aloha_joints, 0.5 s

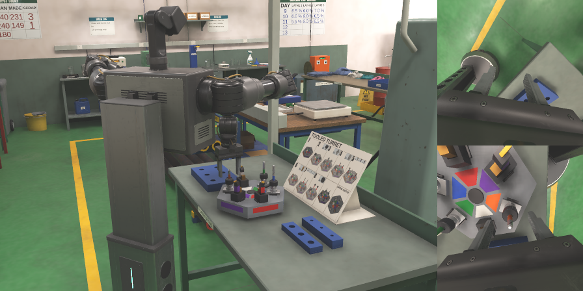R joints 91 11 -116 128 -69 -15 153, 351 -111 145, 1 0 -100, -78 62 0, 70. L joints 108 55 -119 110 -73 5 -142, 470 401 232, 0 0 -100, 96 -27 0, 58. Torso joints 897. Base. Camera -1162 -922 751, 84 48 -27, 49 -87 -2
[1.883, 0.957, -2.079, 1.925, -1.276, 0.082, -2.485, 0.52, 1.596, 0.190, -2.022, 2.237, -1.197, -0.257, 2.666, 0.64, 0.897, 0.000, 0.000, 0.000]

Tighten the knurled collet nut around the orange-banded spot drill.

[1.884, 0.956, -2.079, 1.926, -1.277, 0.083, -2.484, 0.52, 1.778, 0.434, -1.980, 2.410, -1.215, -0.113, 2.592, 0.64, 0.897, 0.000, 0.000, 0.000]
